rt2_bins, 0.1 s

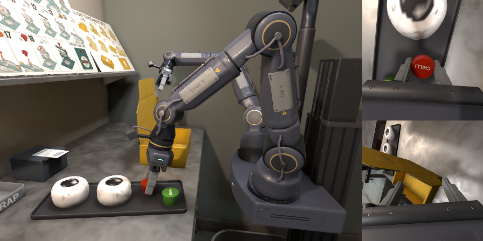R 537 -200 240, 13 66 -74, 46 -70 -55, 80. L 450 283 26, 24 9 -97, 34 -94 0, 44. Base. Camera 290 839 365, 12 -96 -24, -99 -13 3

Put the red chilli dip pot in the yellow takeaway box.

0 128 128 128 128 128 128 69 127 128 134 128 128 128 158 128 128 128
